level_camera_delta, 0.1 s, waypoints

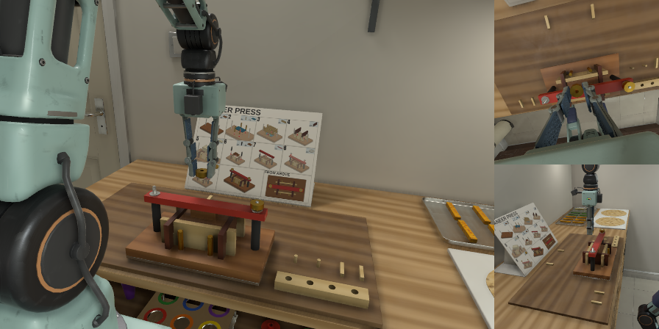R -93 261 671, 1 100 0, 98 -1 -19, 28. Base. Camera 466, 1 35 94, 100 -3 0

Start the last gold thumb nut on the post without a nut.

R440500496500453500472 B500500500
